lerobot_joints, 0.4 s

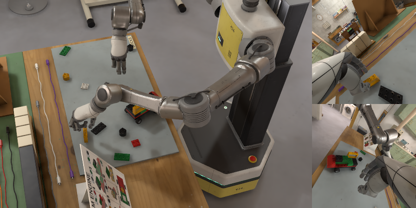R joints 75 54 -64 118 83 -56 12, 596 -39 160, 0 1 -100, 36 93 1, 22, tips 15 31 135, 26 69 136, 7 69 135, -11 44 71. L joints 82 48 -89 84 60 -49 61, 811 172 78, -1 0 -100, -99 14 1, 30, tips 15 -29 134, 25 -74 135, 7 -74 135, -11 -44 70. Torso joints 601. Base. Camera 901 1287 1518, -22 -61 -76, -96 29 4
{"right_j1.pos": 75.2, "right_j2.pos": 53.9, "right_j3.pos": -64.4, "right_j4.pos": 117.9, "right_j5.pos": 83.4, "right_j6.pos": -56.1, "right_j7.pos": 12.0, "right_grip.pos": 21, "right_thumb_x.pos": 15.4, "right_thumb_y.pos": 31.4, "right_thumb_z.pos": 134.6, "right_index_x.pos": 25.8, "right_index_y.pos": 69.2, "right_index_z.pos": 136.0, "right_middle_x.pos": 6.6, "right_middle_y.pos": 69.2, "right_middle_z.pos": 135.5, "right_ring_x.pos": -10.7, "right_ring_y.pos": 43.7, "right_ring_z.pos": 70.9, "left_j1.pos": 81.7, "left_j2.pos": 47.7, "left_j3.pos": -88.6, "left_j4.pos": 84.5, "left_j5.pos": 60.2, "left_j6.pos": -49.4, "left_j7.pos": 61.0, "left_grip.pos": 28, "left_thumb_x.pos": 15.0, "left_thumb_y.pos": -28.6, "left_thumb_z.pos": 133.6, "left_index_x.pos": 25.4, "left_index_y.pos": -74.2, "left_index_z.pos": 135.2, "left_middle_x.pos": 6.5, "left_middle_y.pos": -74.4, "left_middle_z.pos": 134.7, "left_ring_x.pos": -10.9, "left_ring_y.pos": -43.7, "left_ring_z.pos": 70.1, "t1.pos": 600.9, "forward.pos": 0.0, "left.pos": 0.0, "turn_left.pos": 0.0}

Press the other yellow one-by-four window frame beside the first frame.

{"right_j1.pos": 72.8, "right_j2.pos": 60.3, "right_j3.pos": -63.5, "right_j4.pos": 120.6, "right_j5.pos": 80.2, "right_j6.pos": -56.3, "right_j7.pos": 17.6, "right_grip.pos": 21, "right_thumb_x.pos": 15.2, "right_thumb_y.pos": 31.6, "right_thumb_z.pos": 134.6, "right_index_x.pos": 25.8, "right_index_y.pos": 69.1, "right_index_z.pos": 136.1, "right_middle_x.pos": 6.5, "right_middle_y.pos": 69.0, "right_middle_z.pos": 135.4, "right_ring_x.pos": -10.7, "right_ring_y.pos": 43.7, "right_ring_z.pos": 71.0, "left_j1.pos": 81.2, "left_j2.pos": 47.5, "left_j3.pos": -88.6, "left_j4.pos": 84.2, "left_j5.pos": 58.9, "left_j6.pos": -49.3, "left_j7.pos": 62.0, "left_grip.pos": 31, "left_thumb_x.pos": 15.0, "left_thumb_y.pos": -26.6, "left_thumb_z.pos": 133.6, "left_index_x.pos": 25.5, "left_index_y.pos": -74.6, "left_index_z.pos": 135.2, "left_middle_x.pos": 6.5, "left_middle_y.pos": -75.4, "left_middle_z.pos": 134.7, "left_ring_x.pos": -10.9, "left_ring_y.pos": -43.0, "left_ring_z.pos": 71.8, "t1.pos": 600.9, "forward.pos": -0.1, "left.pos": 0.0, "turn_left.pos": 0.0}
